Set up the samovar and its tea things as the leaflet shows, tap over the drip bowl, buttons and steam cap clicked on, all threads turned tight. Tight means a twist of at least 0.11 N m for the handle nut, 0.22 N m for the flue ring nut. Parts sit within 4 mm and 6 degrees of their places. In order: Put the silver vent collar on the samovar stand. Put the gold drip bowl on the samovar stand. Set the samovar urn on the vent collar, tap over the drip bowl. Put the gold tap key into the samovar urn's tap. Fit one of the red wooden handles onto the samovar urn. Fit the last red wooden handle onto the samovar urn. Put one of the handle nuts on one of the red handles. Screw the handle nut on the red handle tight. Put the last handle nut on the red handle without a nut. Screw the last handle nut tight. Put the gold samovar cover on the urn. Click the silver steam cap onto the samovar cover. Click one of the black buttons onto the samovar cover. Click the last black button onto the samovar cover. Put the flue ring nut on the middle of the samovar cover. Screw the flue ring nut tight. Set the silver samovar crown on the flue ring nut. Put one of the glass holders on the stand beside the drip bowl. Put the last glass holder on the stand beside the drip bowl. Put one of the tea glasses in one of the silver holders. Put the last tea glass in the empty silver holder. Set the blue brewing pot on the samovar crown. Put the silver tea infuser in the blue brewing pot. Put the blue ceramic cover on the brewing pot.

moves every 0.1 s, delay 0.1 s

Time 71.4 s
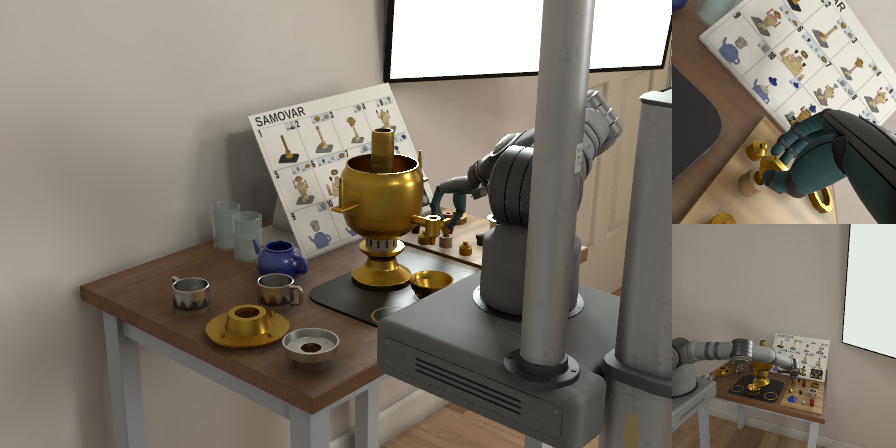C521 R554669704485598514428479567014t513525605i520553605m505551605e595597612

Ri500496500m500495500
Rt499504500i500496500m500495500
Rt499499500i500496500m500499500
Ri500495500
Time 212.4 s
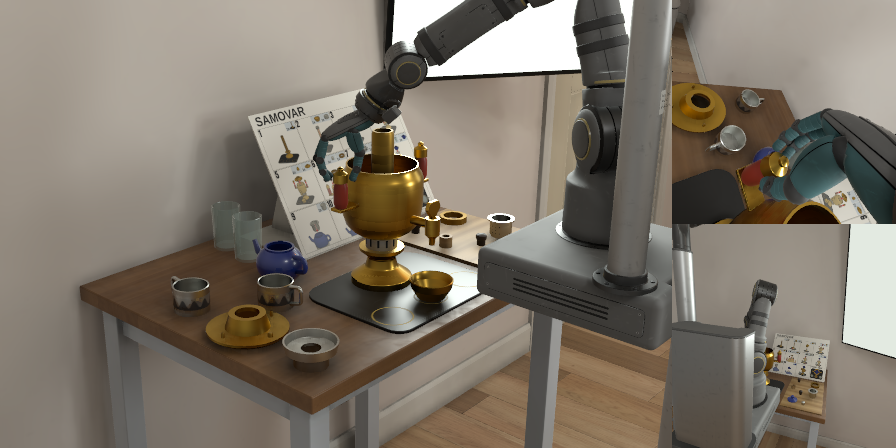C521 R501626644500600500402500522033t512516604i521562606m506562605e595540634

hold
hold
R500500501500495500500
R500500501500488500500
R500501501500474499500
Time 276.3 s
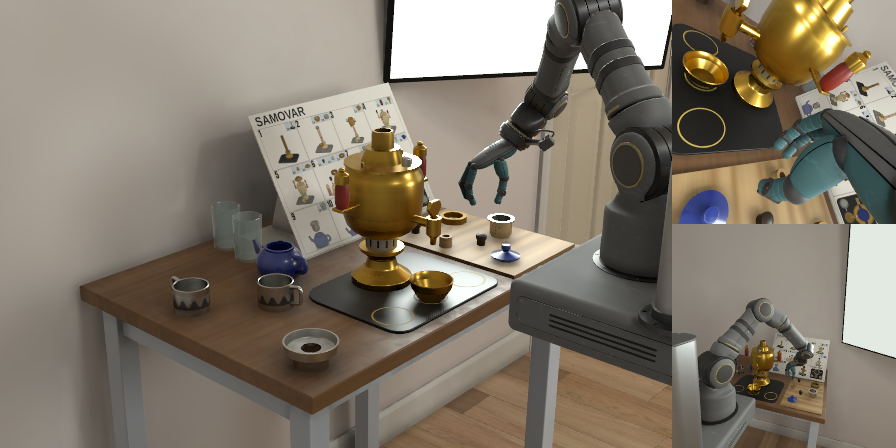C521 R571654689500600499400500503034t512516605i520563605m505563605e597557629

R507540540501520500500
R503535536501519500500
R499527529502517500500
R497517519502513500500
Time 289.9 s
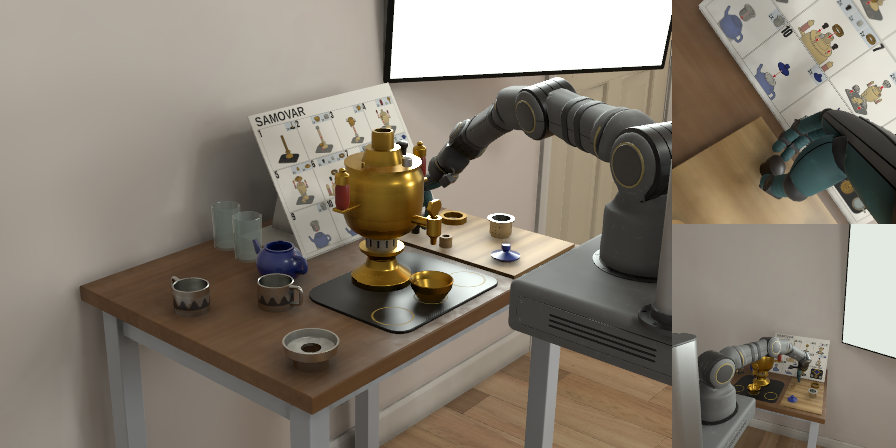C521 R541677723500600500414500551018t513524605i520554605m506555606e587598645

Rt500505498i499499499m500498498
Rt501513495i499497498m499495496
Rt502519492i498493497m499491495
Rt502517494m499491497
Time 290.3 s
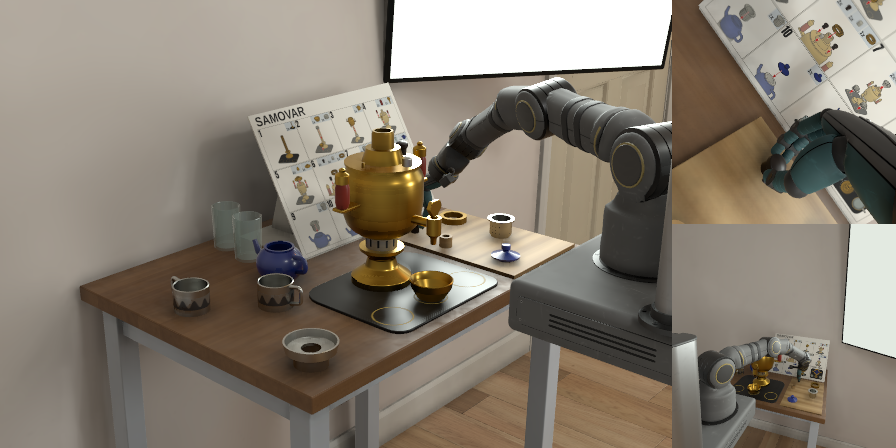C521 R541677723500600500414500551015t513527604i520554605m505554604e587598645

Rt501513496m500492498
Rt500509497i499495499m500493498
Rt500510497
Ri500495499
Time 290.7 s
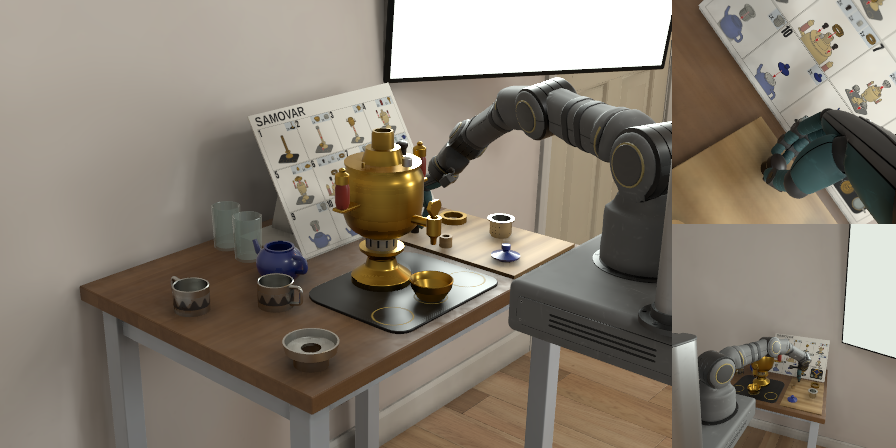C521 R541677723500600500414500551014t513527604i519554605m505554605e587598645

hold
hold
R499484500
R498467500500501500500
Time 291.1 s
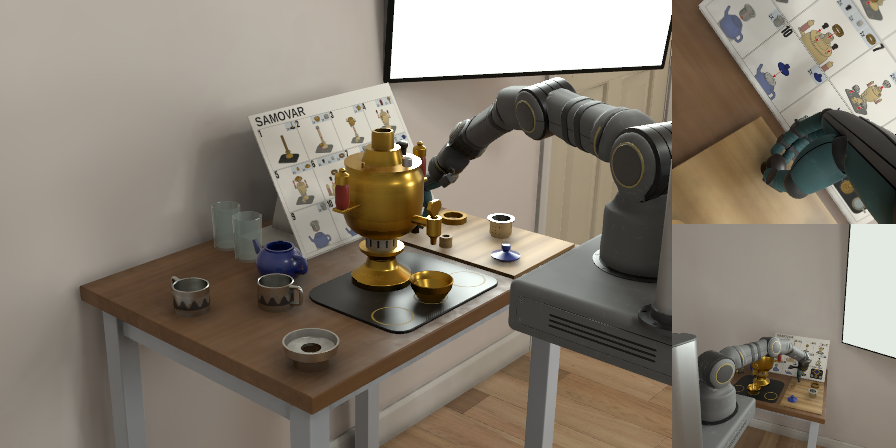C521 R540676724500600500414500551014t513526604i520553605m505554605e587597645

R493451500500502500500e491469491
R488444500500502500500
R480441499500502500500
R476442496500502500500
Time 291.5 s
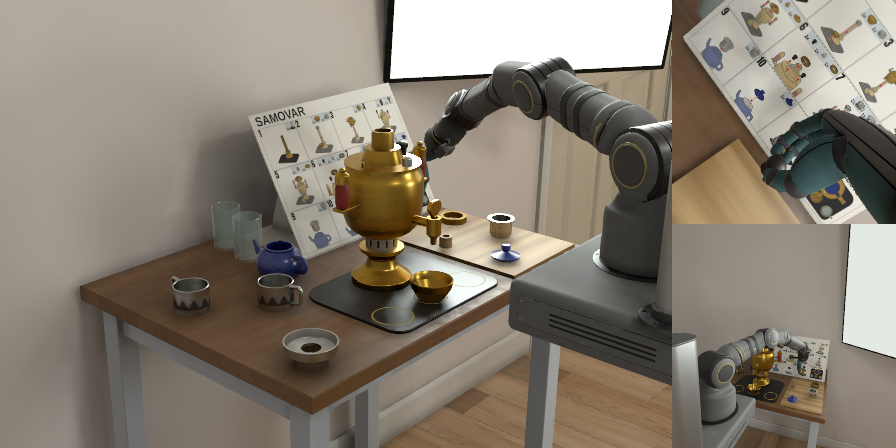C521 R537659724500600500415500553014t513526604i520553605m505554605e585589642

R471445491500503500500
R468448487500503500500
R465452482500503500500t499511497
R464455478500502500500
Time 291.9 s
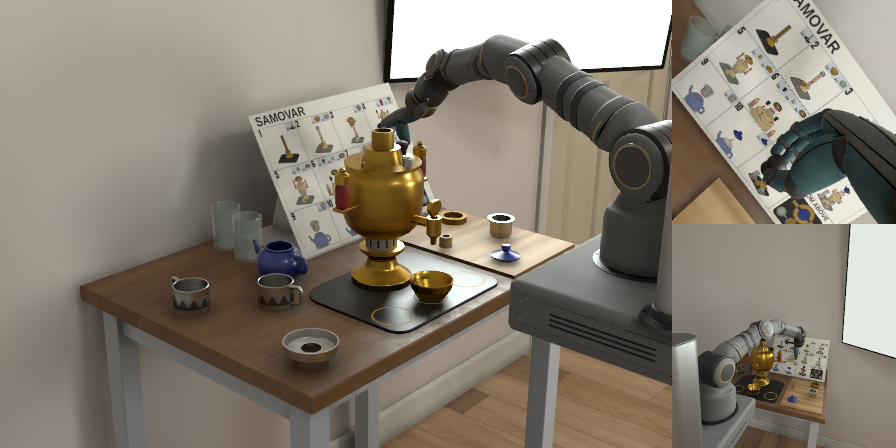C521 R527639720500600500417499556014t513526604i520553605m505554605e581581637

R462458473500502500500
R460462470500503500500
R459467466500503500500
R460471463500503500500
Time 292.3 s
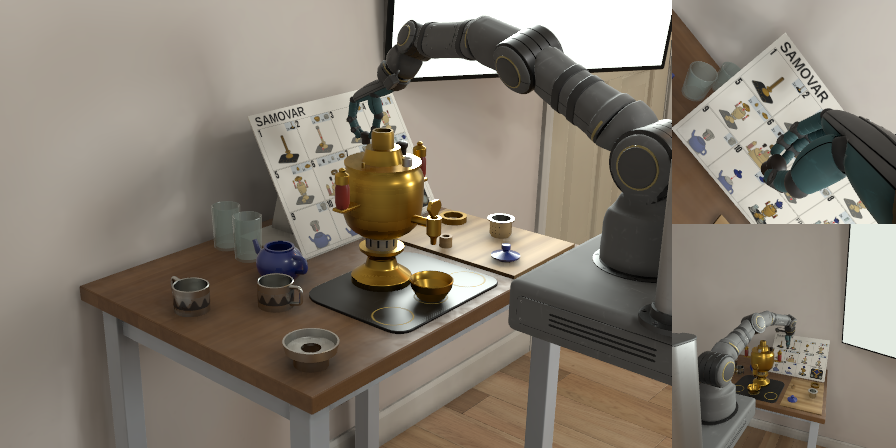C521 R510623708500600500419500559014t512526604i520553605m505554605e574574628

R465475457500502501500t500512496m500493497
R471480451500503501500t500511497
R481484444t500512496e493467453
R490488440500503500500t500511497
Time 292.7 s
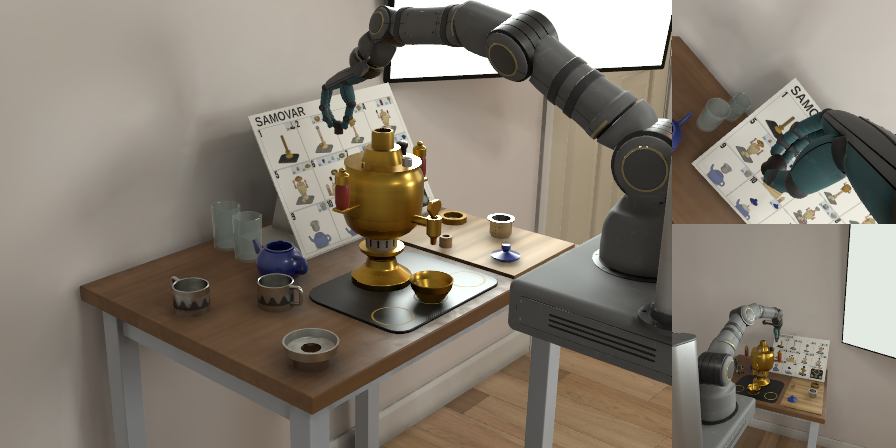C521 R499615691499600501421499562014t512526604i520553605m505554605e570564614

R501493439500503500500t501512496
R509496440500503500500t501514495i499495498m500492497
R519500442499502499500t501516494i499494498m500491496
R525503446499502499500t501517494i499493498
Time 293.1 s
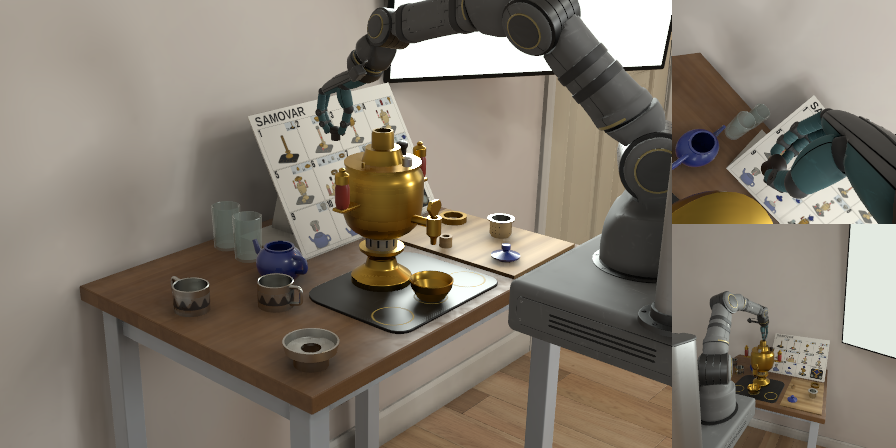C521 R501613668498600501424498565014t512527604i520553604m505554605e575551596

R528507455499503499500
R527508465m500490496
R518507480
R509503492500501499500
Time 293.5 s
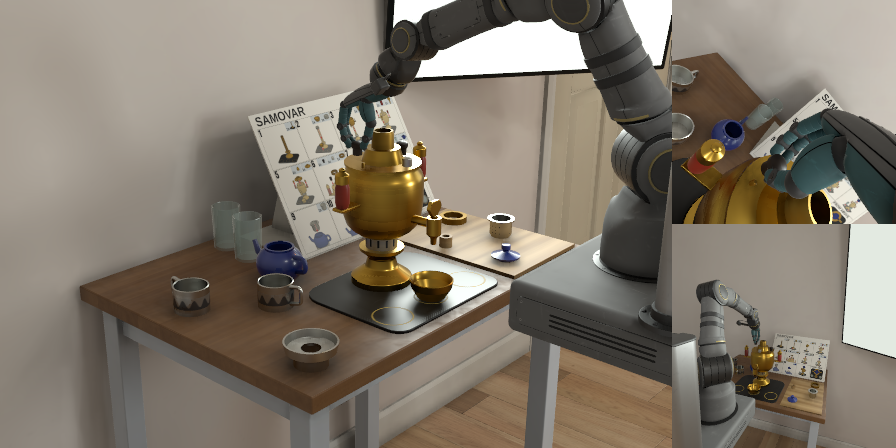C521 R510616655498600501426498567014t512527604i520552605m506554605e584544589

Rt501513496i499495499m499492497
Rt501510497i499497499m499493498
hold
Rm500493497
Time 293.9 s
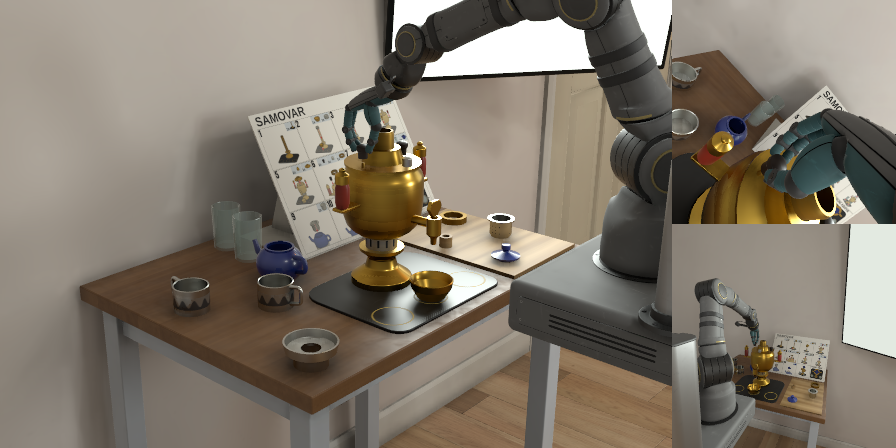C521 R511616654499600501426499567014t512527604i520553605m505554605e587543587

hold
hold
R501500502
hold
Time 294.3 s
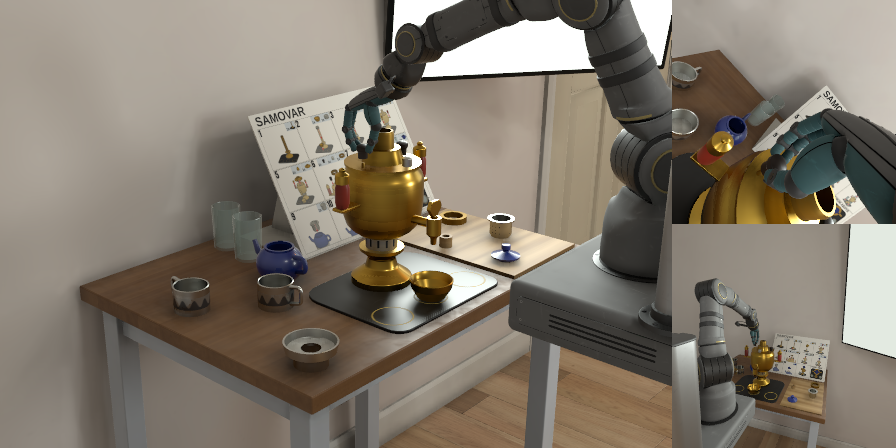C521 R511616654499600501426499567014t512526604i520553605m506554605e587543587

hold
hold
R500501500499500501500
R501503500498500502500
R501506501
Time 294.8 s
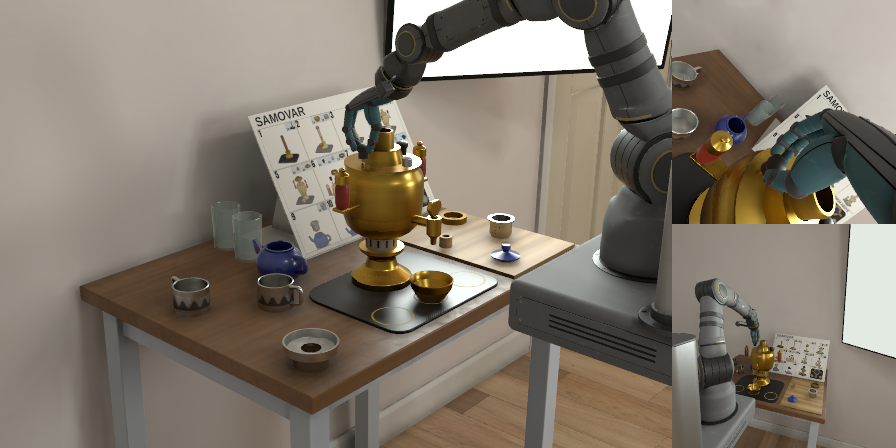C521 R511616654499600501426499567014t512526604i520553605m506554605e587543588

R501508501
R500510501
R500510501
hold
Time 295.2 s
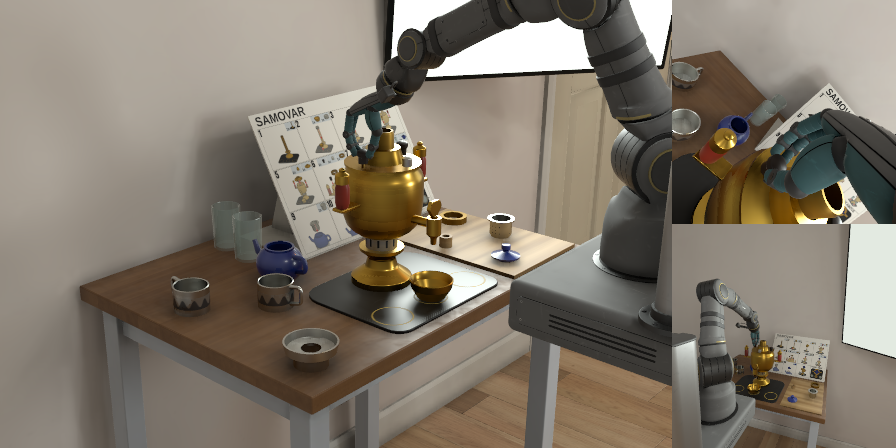C521 R511619654498600499426499567014t512526604i520553605m506554605e586544588

hold
Rt502513496i499495498m499492497
Rt502515495i499494498m499491497
Rt502517494i499493498m499490496
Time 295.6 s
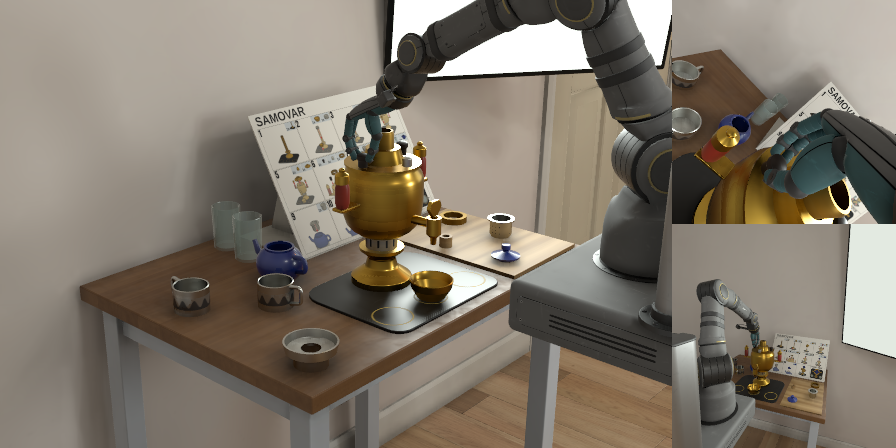C521 R511620654497600499426498567014t512526604i520553605m505554605e586544589

Rm500491496
R500503500t502518494i498492498m500490496
R500504501
R501506501
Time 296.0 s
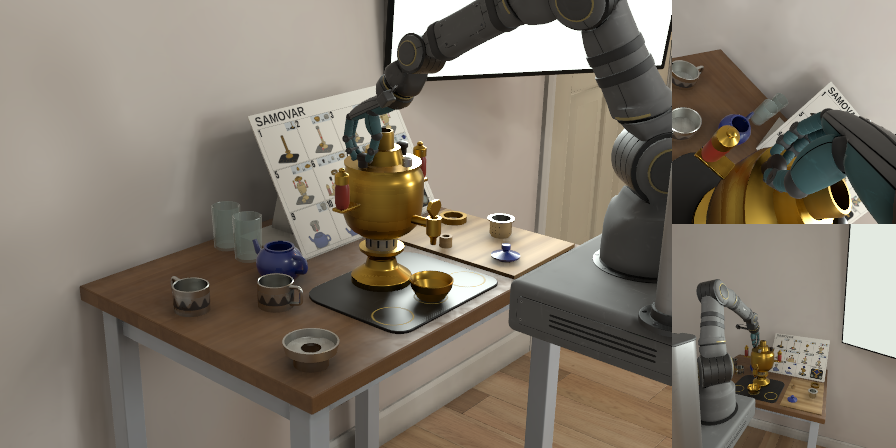C521 R511620654497600499426498567013t513527604i520552605m505554605e586544589

R501507501
hold
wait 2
R501503501
R501500501
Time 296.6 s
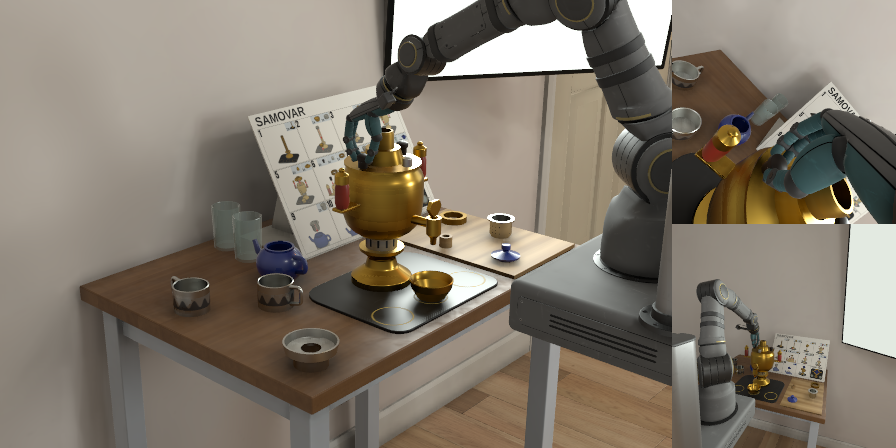C521 R511621654497600500426498567013t513526604i520552605m505553604e586544589

R500498501
R500497501
R501497501t500518494
R501497501t500512496i499495498m500493497
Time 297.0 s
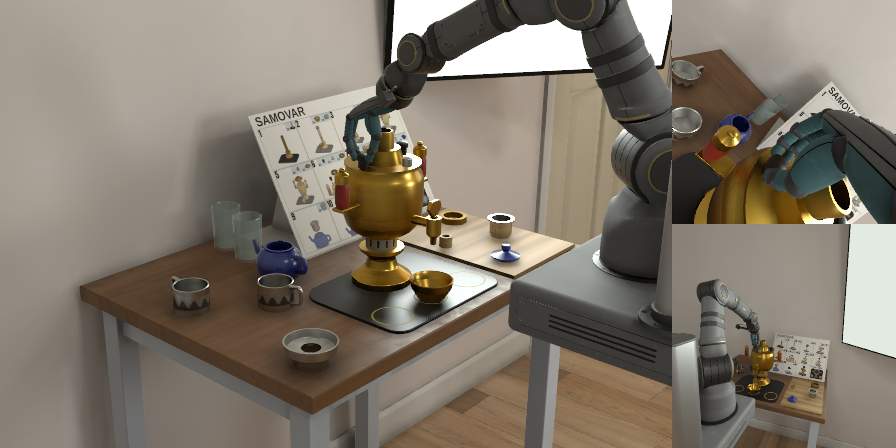C521 R511620654498600499426499567013t513527604i520552605m505553605e586544589

hold
Rt500514496i499494498m500492497
Rt500516495i499493498m500491497
Rt500518493i499492497m500490496
R500501501
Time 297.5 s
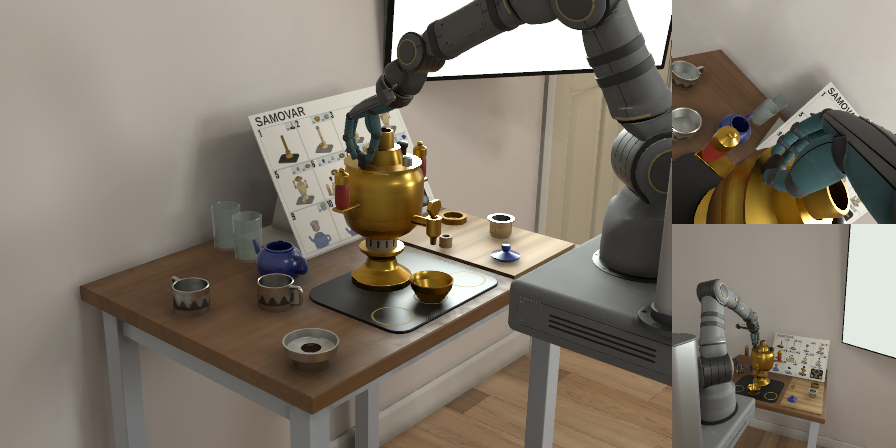C521 R511620654498600499426499567014t513527604i520553605m505554605e586544589

R500502501t500513496i499494498m500492497
Rt500504499i500498500m500497499
Rt500499500i500501500m500501500
Rt500499500i500502500m500502500
Rt500498500i500502500m500502500
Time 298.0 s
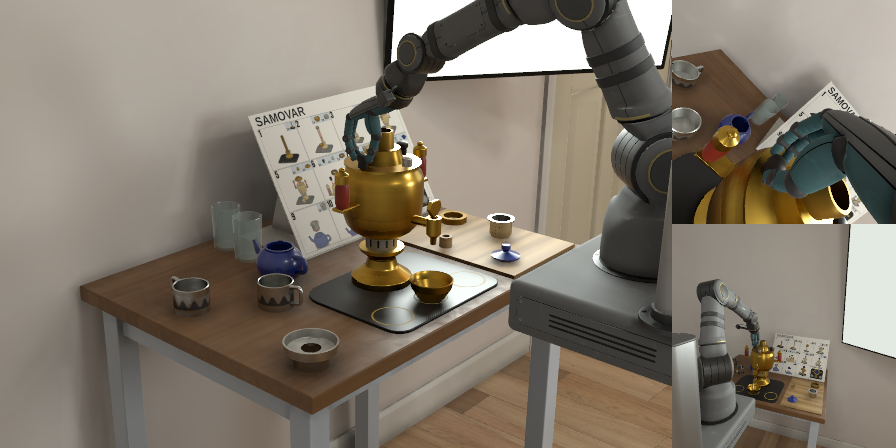C521 R511620654497600499426499567017t513525604i520554605m505555605e586544589

Rt500498500i500503500m500502500
Rt500493500i500506500m500506500
hold
Rm500504500
hold
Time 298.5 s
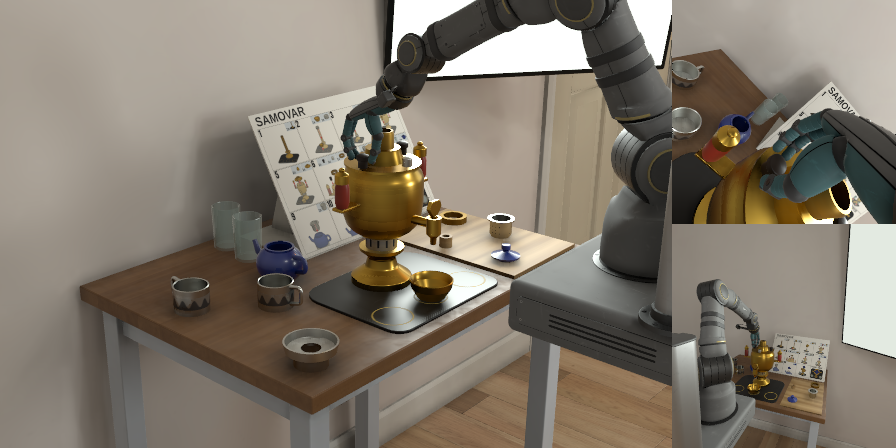C521 R511620654497600499426499567029t513519604i520560605m505561605e586544589

R501497501
R501484501
R500468503500502500500t500497500i500503500m500502500
R499454512500504500500t500492500i500509500m500508500
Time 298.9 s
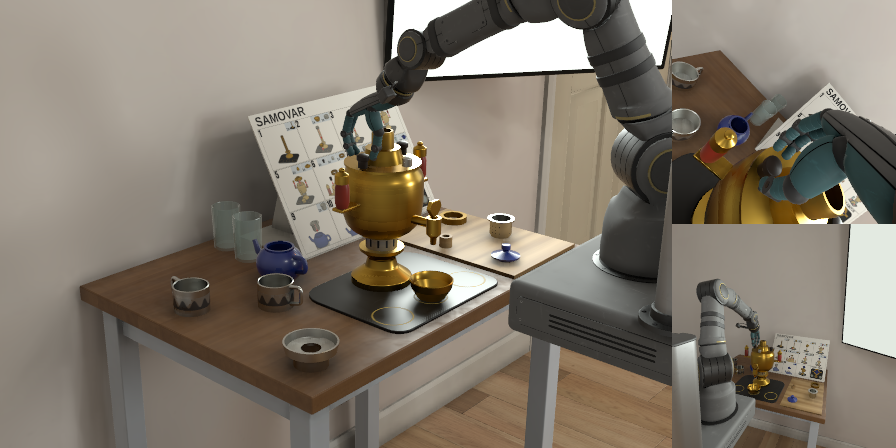C521 R511617654497600499426498567030t513518604i520560605m505561605e586543589

R499451525500506500500t500486500i500514500m500513500e493503501
R502462543500507500500t500483500i500517500m500517500e483508510
R506480555500507499500t500486500i500514500m500514500
R513499562500507499500t500491500i500508500
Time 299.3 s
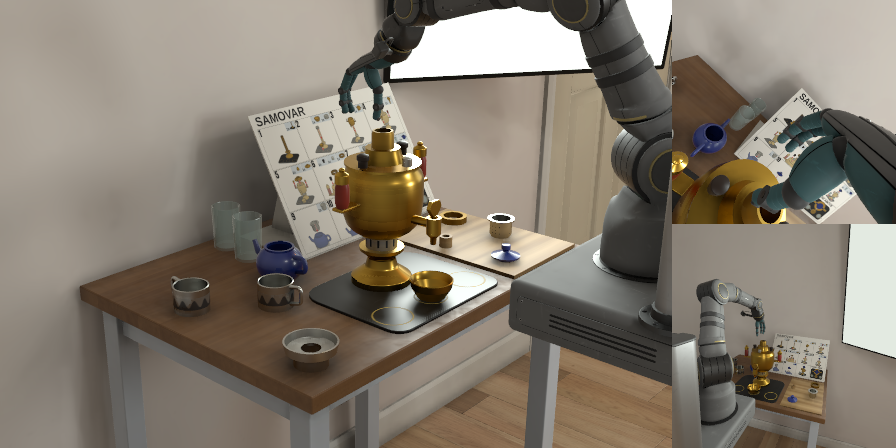C521 R511602664498600499431499573060t513503605i520576605m505576606e585544589

R518512562500507500500
R522520559500507501500
R523525557500506500500
R525529554501506500500
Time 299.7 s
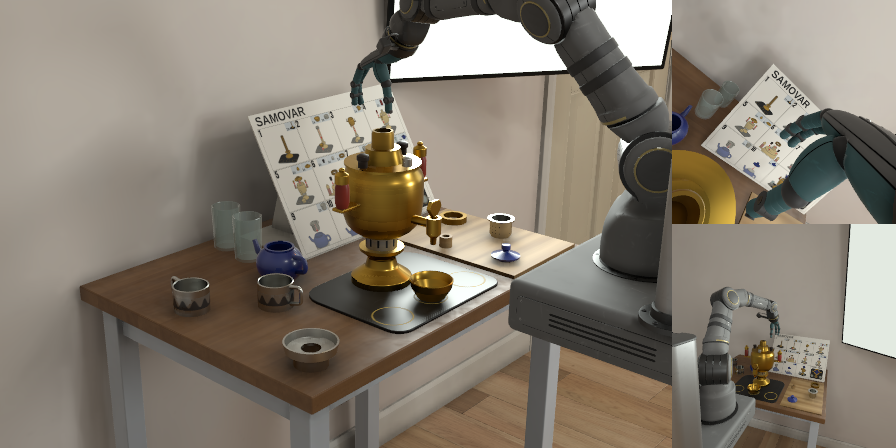C521 R519607689498600499439500579072t512497605i520582605m505582605e577552603

R527532553501506500500
R529534550501506500500
R529536548500506500500
R530538545500506500500
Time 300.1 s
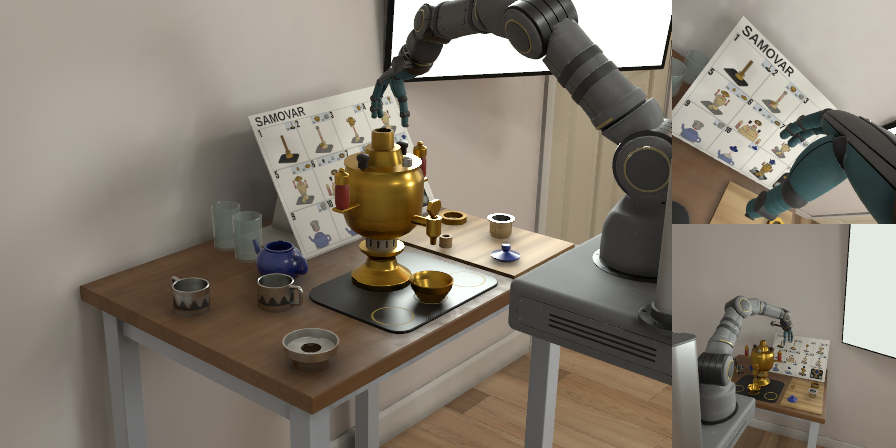C521 R527618706499600499444500583072t512497605i520582605m505582605e575558613

R531539544501506500500
R533540542501506500500e504530531
R533541540501506500500
R533543537501506500500
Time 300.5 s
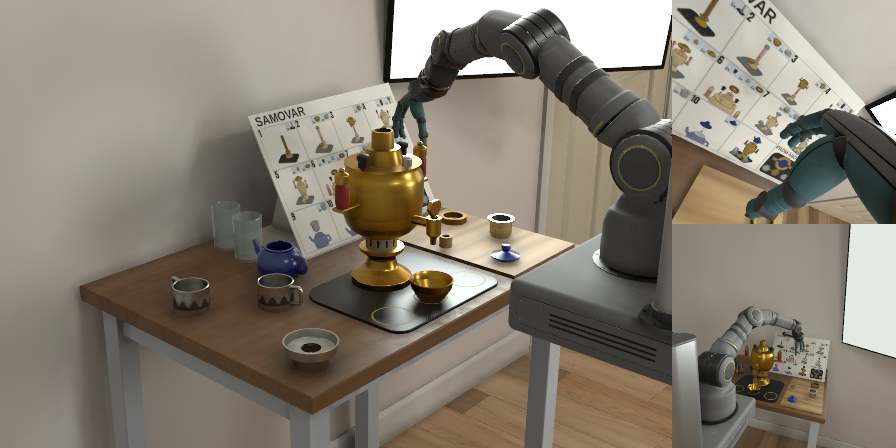C521 R540634724499600499451500587072t513497605i520582605m505582605e577571629

R534544535501506500500
R534546531500507500500
R534549528500507500500
R533552523501507500500
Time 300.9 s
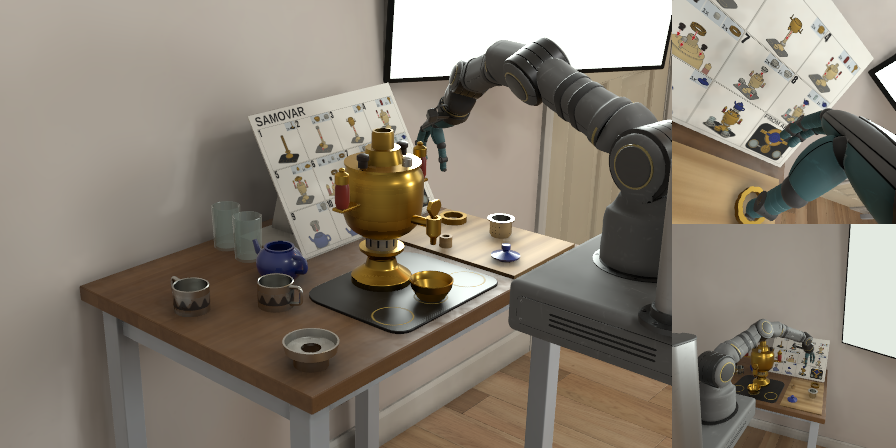C521 R552651736500600499459501591072t513497605i520582605m505582605e582585639

R530554517501506500500
R522552511501506500500
R514546506500505500500
R506530502
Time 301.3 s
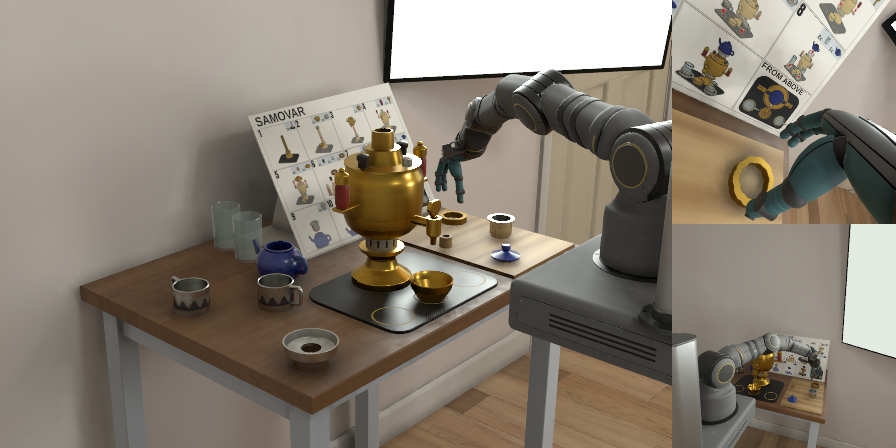C521 R561669741500600500465500594072t513497605i520582605m505582605e586595644

R503514500501502500500
hold
hold
hold
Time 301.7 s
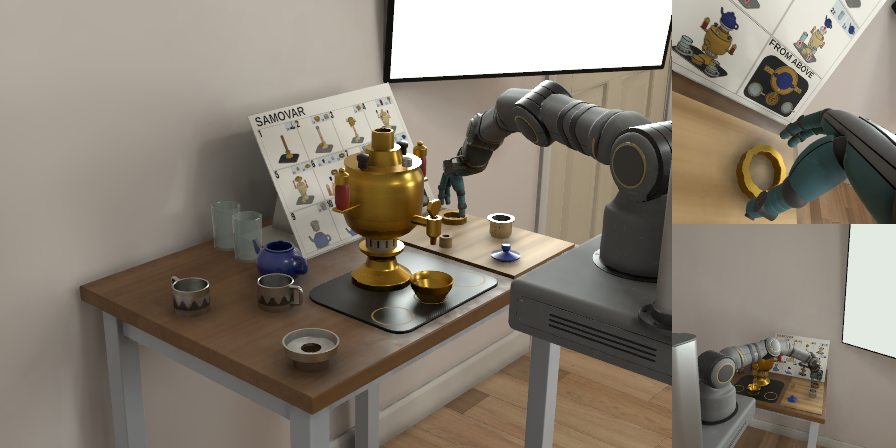C521 R562674741500600500467500595072t513497605i520582605m505582605e587600645

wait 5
R499505499
R499510499
R500514499499500500500
R500512499
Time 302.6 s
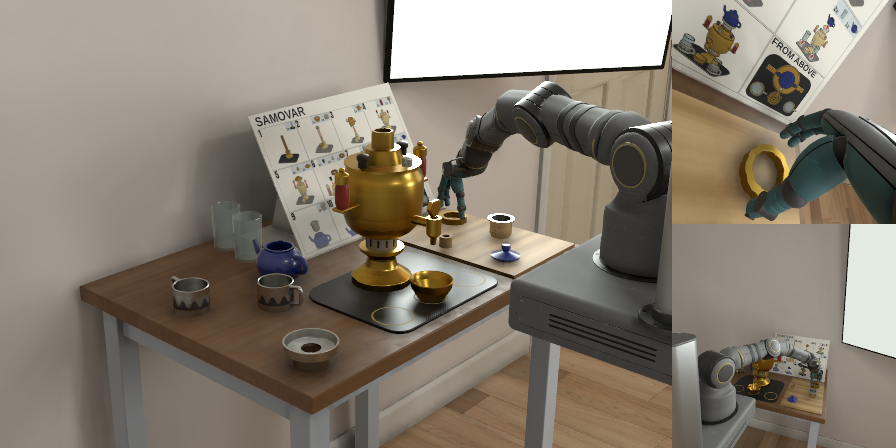C521 R562676741500600500467500595072t513497605i520582605m505582605e587601645

R500507500
hold
hold
Rt500502500i500496500m500498500
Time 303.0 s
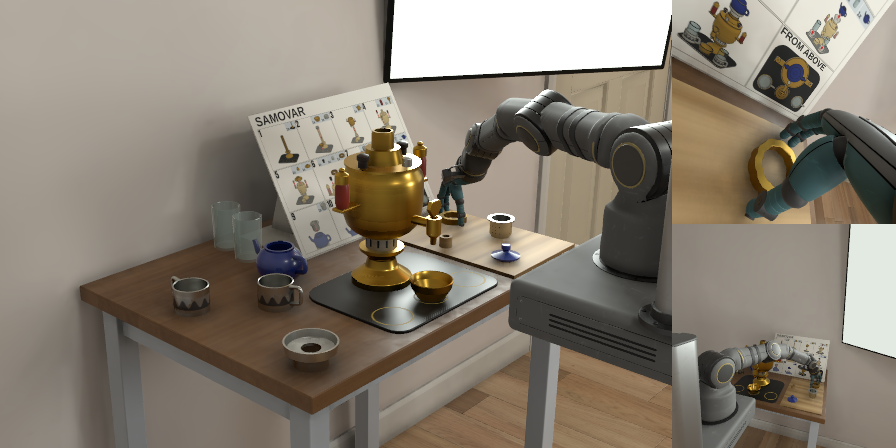C521 R562679741500600500467500595072t513497605i520582605m505582605e587605645

Rt500508500i500491500m500492500
Rt500511500i500487500m500488500
Rt500511500i500487500m500488500
Rt500511500i500489500m500488500
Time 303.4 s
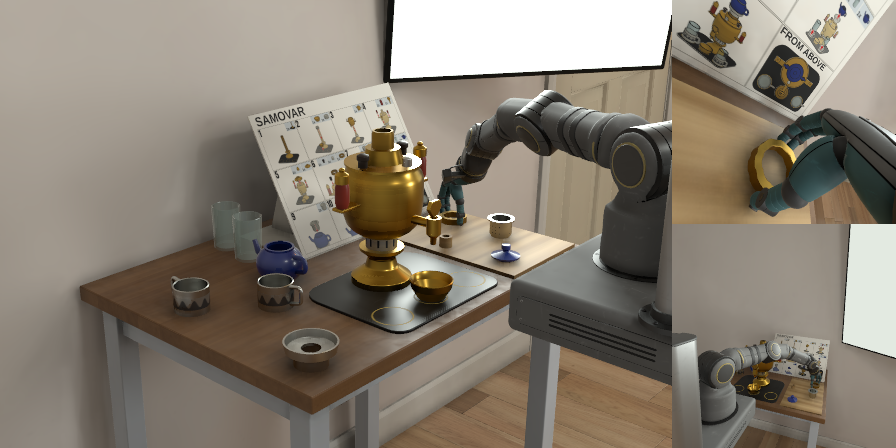C521 R562679741500600500467500595053t513505605i520570605m505572606e587605645

Rt500502500i500499500m500499499
Rt501510500i499498500m500498499
Rt501517499i499495500m500495499
Rt501519499i499492500m500493499
Rt501519498i499490499m500491498
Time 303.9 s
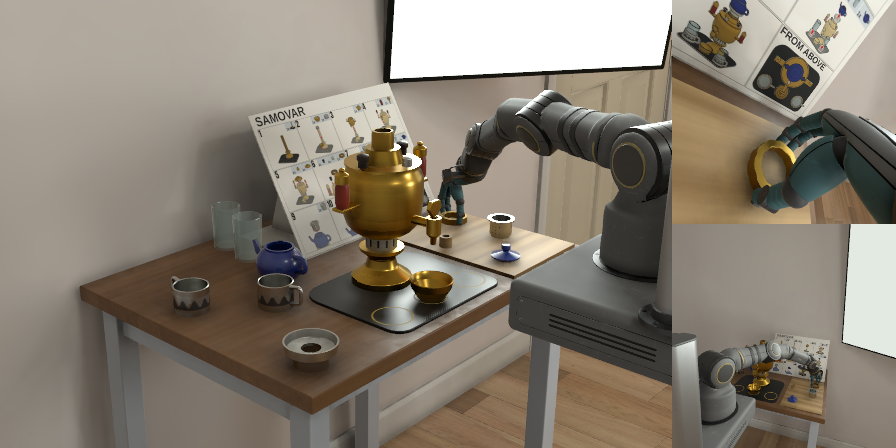C521 R562679741500600500467500595051t513507605i520570606m505572605e587604645

Rm500490498
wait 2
R498486499500496500500
R494471498500492500500
R484456494501487500500
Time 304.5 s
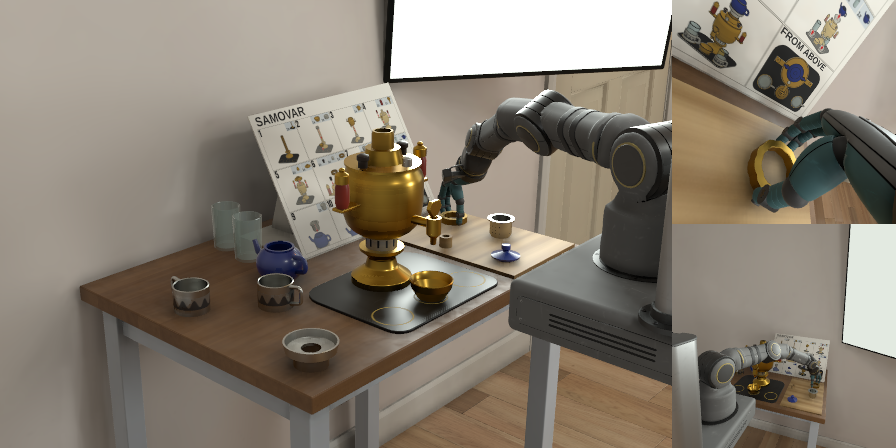C521 R562678740500600499466501594050t513507605i520569605m505571605e587604645

R475450488500485500500
R469449481500483500500e489461489
R467450477500484500500
R468452473500484500500
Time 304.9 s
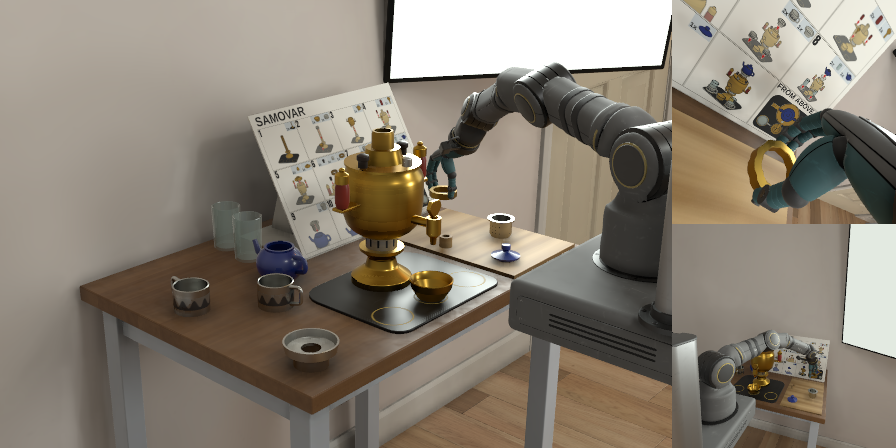C521 R554662737500600500450500587050t513507605i520569605m505571605e585590643

R469452470499484500500
R470453467499484500500
R471454465499485500500
R472455463500485500500
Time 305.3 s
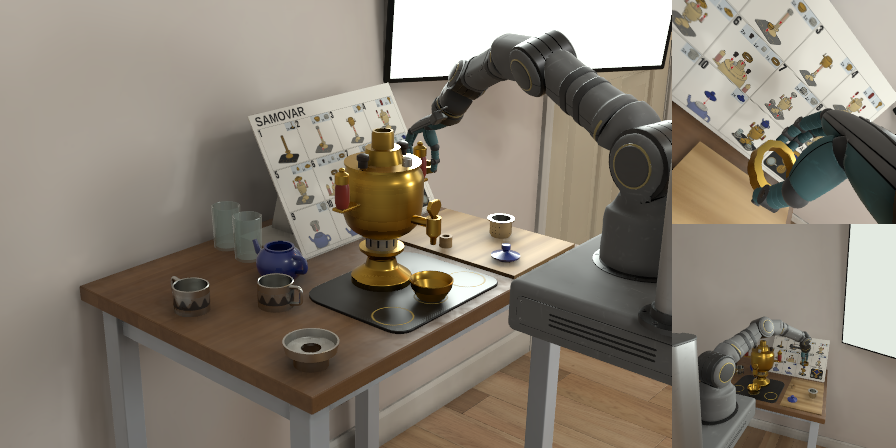C521 R541642725500600500432500573050t513507605i520569605m505571605e582573634

R473455462499485500500
R475455461499485500500
R476456460499485500500
R478458458500485500500
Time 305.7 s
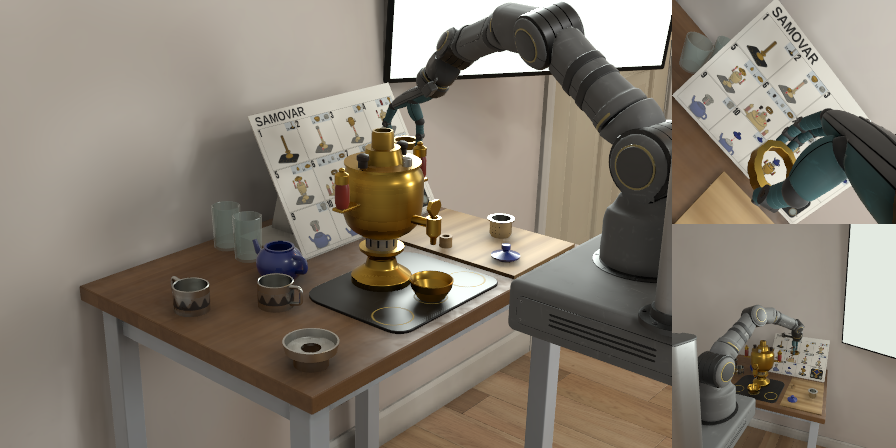C521 R531626710500600500419500559050t513507605i520569605m505571605e582561625

R479459456500485500500
R480460454499485500500e503478473
R482461452499485499500
R484464450499484499500
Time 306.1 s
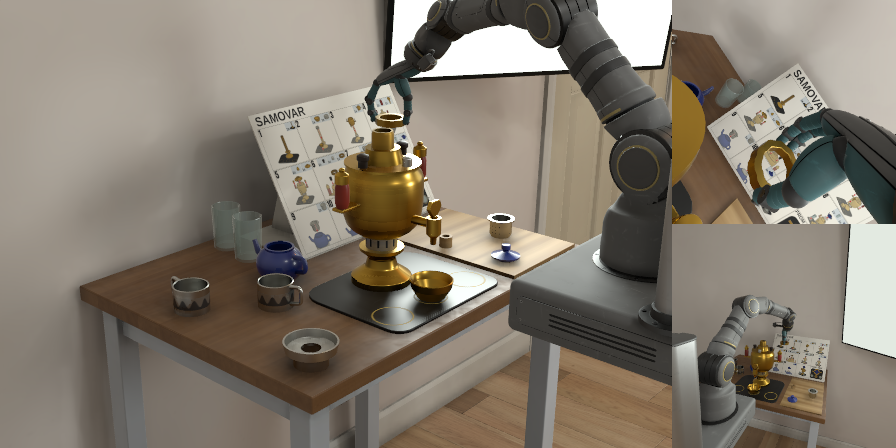C521 R523611694499600500409499542050t513507605i520569605m505571605e584553615

R487468448500484500500
R491477444499483500500
R496488444499482500500
R500506455499483500500
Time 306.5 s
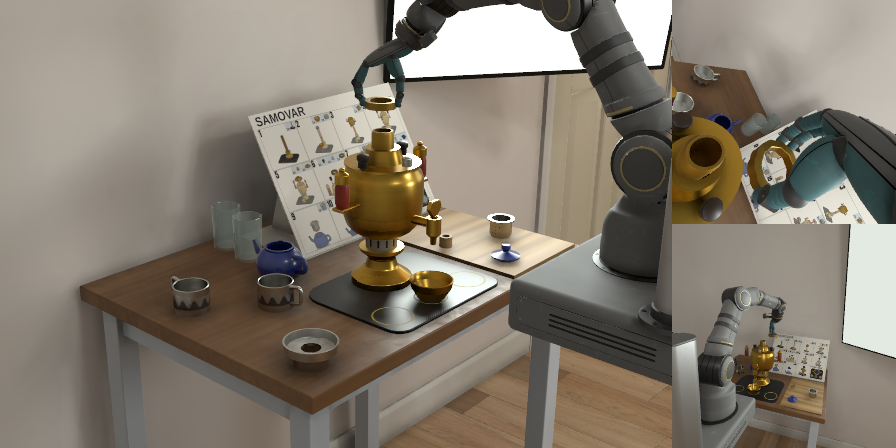C521 R519601674499600500403499522050t513507605i520569605m505571605e590545605

R503520471499485500500
R503520486499490499500
R502511495
R501503499500499500500
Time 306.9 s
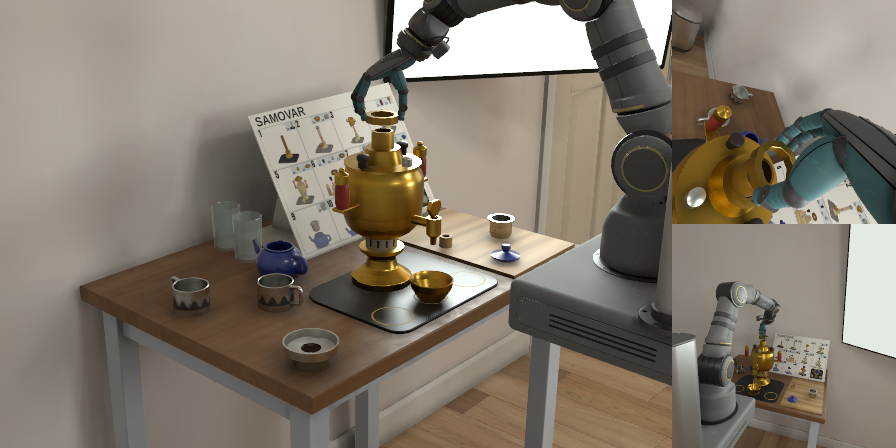C521 R520606664500600500400500506050t513507605i520569605m505571605e592544604

R501500501
R500499501500500500500
R500499501
hold
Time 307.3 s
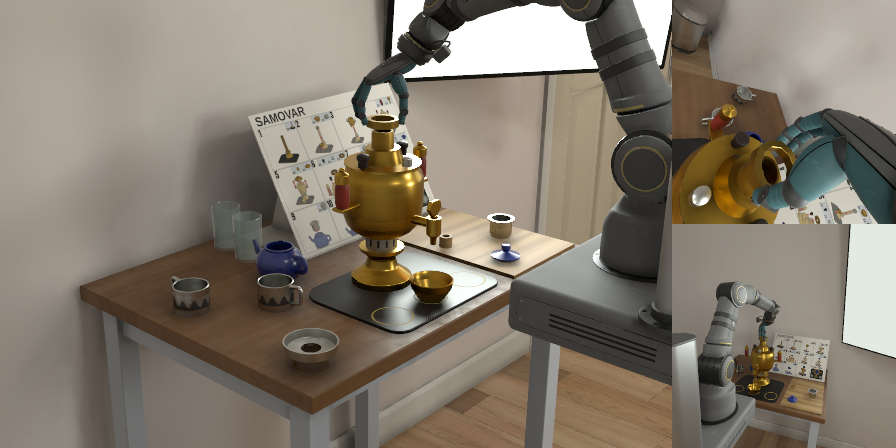C521 R520606663500600500400500505050t513507605i520569605m505571605e592544604

hold
hold
R501500501
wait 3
R501501501
R501504502
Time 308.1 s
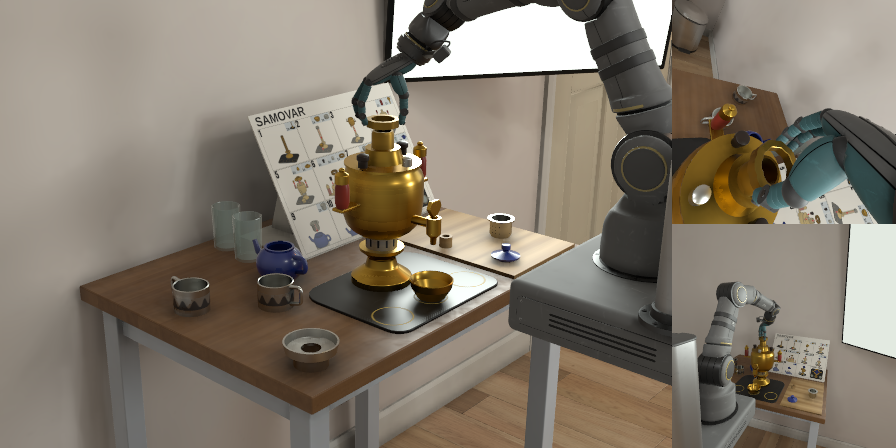C521 R520607664500600500400500505050t513507605i520569605m505571605e592544604

R501508502
R501511501
R500513500
R500513500
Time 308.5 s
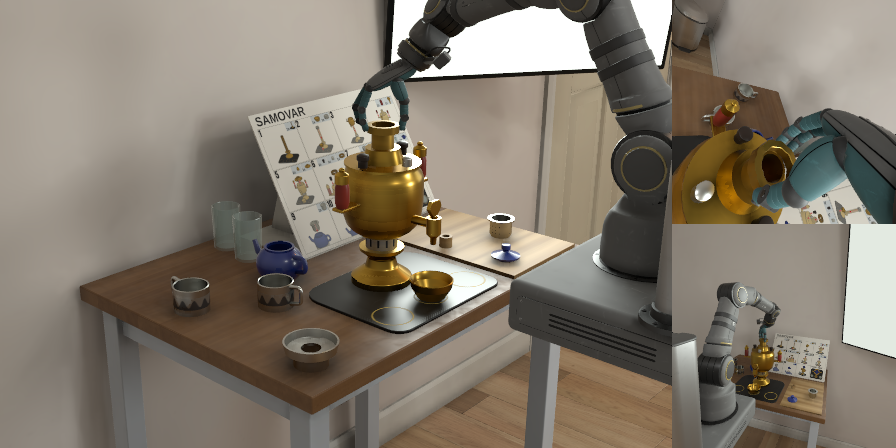C521 R520610664500600500400500505050t513507605i520569605m505571605e591544604

R500513501
R501512501
R501509500
hold
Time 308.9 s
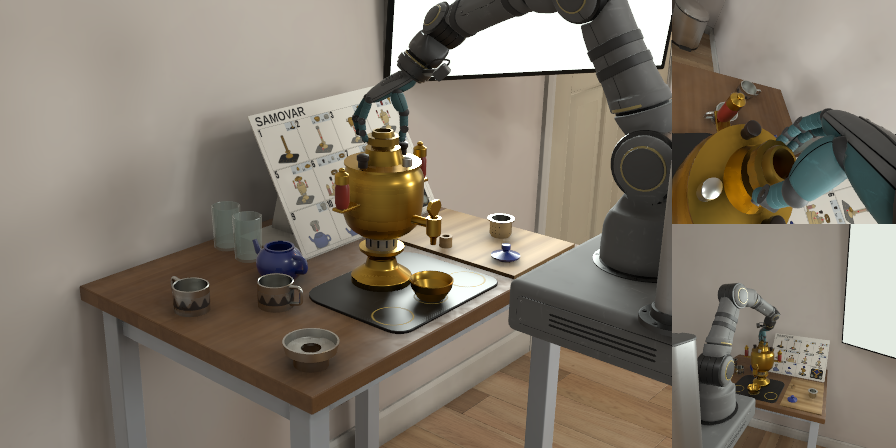C521 R520615664500600500400500505050t513507605i520569605m505571605e591545605

hold
hold
R500500501500521500500
R500500501500542500500
R501500501500554500500t499518498m500491499
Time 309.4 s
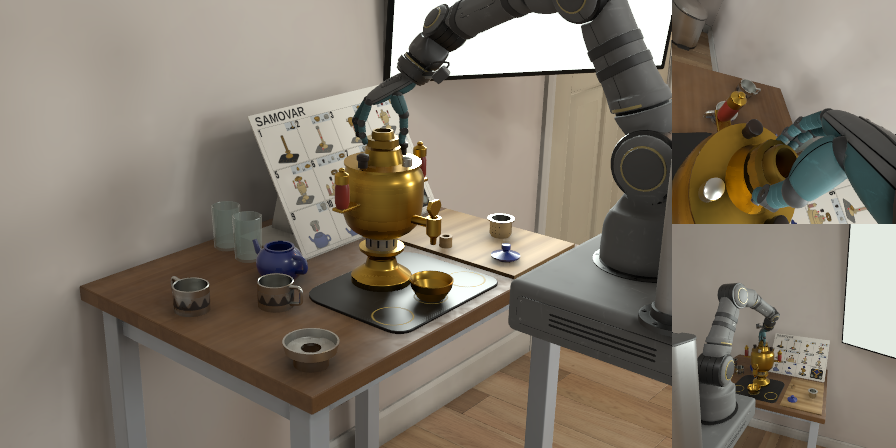C521 R520615664500600500401500511050t513507605i521569605m505571605e591544604

R501501501500554500500
R501501501500552500500e485501469
R501501501500552500500
R501500501501554500500
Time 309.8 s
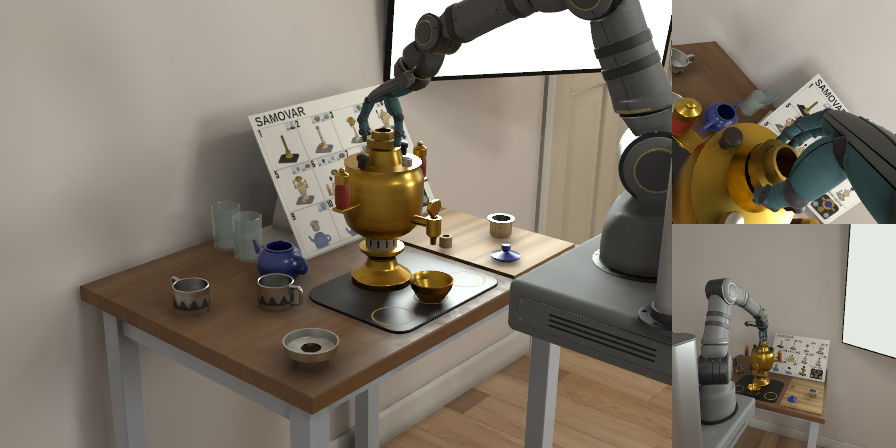C521 R520615664500600499429501571050t512508605i521570605m506572605e591542594

R502500501501558499500
R502499501501560499500t502517498i498489499
R502499501501561499500
R502499500501561499500
